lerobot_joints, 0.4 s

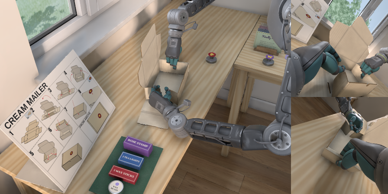R joints 43 48 -71 106 74 -56 -35, 422 -123 44, -2 -12 -99, 11 99 -13, 0, tips 16 41 123, 16 60 124, 7 45 62, -10 43 56. L joints -4 27 -24 88 135 -36 -44, 455 78 61, -1 -98 -20, -97 5 -23, 8, tips 20 -31 123, 16 -65 125, 7 -44 73, -10 -40 65. Torso joints 371. Base. Camera 319 1049 873, 16 -74 -66, -98 -19 -2
{"right_j1.pos": 43.4, "right_j2.pos": 48.4, "right_j3.pos": -71.2, "right_j4.pos": 106.2, "right_j5.pos": 73.6, "right_j6.pos": -56.2, "right_j7.pos": -34.8, "right_grip.pos": 0, "right_thumb_x.pos": 15.9, "right_thumb_y.pos": 40.9, "right_thumb_z.pos": 122.8, "right_index_x.pos": 15.9, "right_index_y.pos": 60.3, "right_index_z.pos": 123.7, "right_middle_x.pos": 6.6, "right_middle_y.pos": 44.9, "right_middle_z.pos": 62.0, "right_ring_x.pos": -9.8, "right_ring_y.pos": 43.0, "right_ring_z.pos": 55.9, "left_j1.pos": -4.2, "left_j2.pos": 27.3, "left_j3.pos": -24.0, "left_j4.pos": 88.3, "left_j5.pos": 134.7, "left_j6.pos": -36.0, "left_j7.pos": -44.0, "left_grip.pos": 9, "left_thumb_x.pos": 20.2, "left_thumb_y.pos": -31.2, "left_thumb_z.pos": 123.3, "left_index_x.pos": 16.3, "left_index_y.pos": -65.0, "left_index_z.pos": 124.7, "left_middle_x.pos": 6.5, "left_middle_y.pos": -43.8, "left_middle_z.pos": 72.8, "left_ring_x.pos": -9.9, "left_ring_y.pos": -40.0, "left_ring_z.pos": 65.3, "t1.pos": 370.7, "forward.pos": 0.0, "left.pos": 0.0, "turn_left.pos": 0.0}

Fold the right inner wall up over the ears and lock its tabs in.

{"right_j1.pos": 42.2, "right_j2.pos": 47.4, "right_j3.pos": -71.9, "right_j4.pos": 104.1, "right_j5.pos": 73.1, "right_j6.pos": -54.9, "right_j7.pos": -36.0, "right_grip.pos": 0, "right_thumb_x.pos": 16.8, "right_thumb_y.pos": 52.0, "right_thumb_z.pos": 118.6, "right_index_x.pos": 17.4, "right_index_y.pos": 52.3, "right_index_z.pos": 121.6, "right_middle_x.pos": 6.5, "right_middle_y.pos": 44.7, "right_middle_z.pos": 63.7, "right_ring_x.pos": -9.8, "right_ring_y.pos": 43.0, "right_ring_z.pos": 55.8, "left_j1.pos": -4.5, "left_j2.pos": 27.6, "left_j3.pos": -24.0, "left_j4.pos": 88.2, "left_j5.pos": 134.6, "left_j6.pos": -35.9, "left_j7.pos": -44.0, "left_grip.pos": 17, "left_thumb_x.pos": 15.3, "left_thumb_y.pos": -25.1, "left_thumb_z.pos": 124.4, "left_index_x.pos": 14.9, "left_index_y.pos": -68.2, "left_index_z.pos": 124.8, "left_middle_x.pos": 6.5, "left_middle_y.pos": -43.8, "left_middle_z.pos": 72.9, "left_ring_x.pos": -9.9, "left_ring_y.pos": -39.9, "left_ring_z.pos": 64.5, "t1.pos": 369.5, "forward.pos": -0.1, "left.pos": -0.1, "turn_left.pos": 0.0}
